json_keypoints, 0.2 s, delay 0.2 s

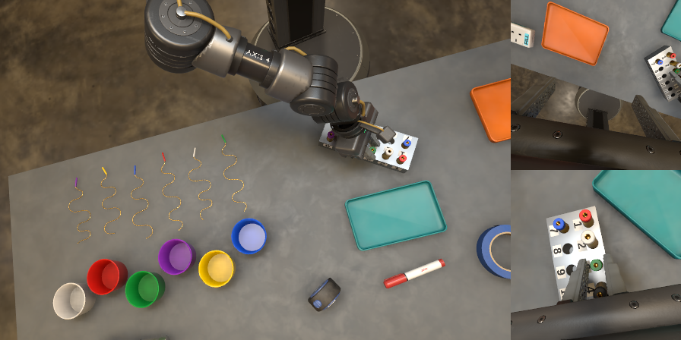R 637 -106 53, 34 37 -87, 74 -67 1, 23. L 617 181 289, 0 0 -100, 0 -100 0, 110. Camera 800 -336 865, -26 -4 -96, 35 93 -13
{"right": {"points": [596.0, -149.8, 156.9, 620.8, -91.3, 52.9, 652.5, -119.8, 53.2]}, "left": {"points": [616.6, 181.2, 409.4, 616.6, 116.2, 289.4, 616.7, 246.2, 289.4]}}

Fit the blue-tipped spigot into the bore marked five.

{"right": {"points": [599.4, -130.5, 199.0, 624.4, -72.0, 95.1, 656.0, -100.6, 95.3]}}
